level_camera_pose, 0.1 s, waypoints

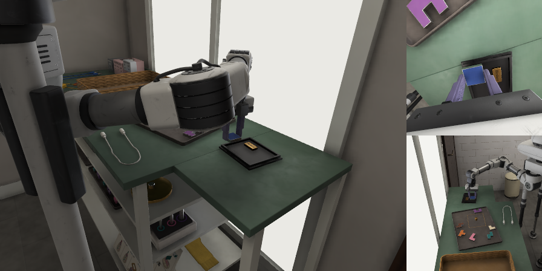R 102 350 745, 0 100 0, 85 0 53, 42. Base. Camera 403, 1 43 90, 100 -3 0
R526588436500600500585500553042 B500500500

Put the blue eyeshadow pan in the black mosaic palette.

R527591435500600500585500553036 B500499500
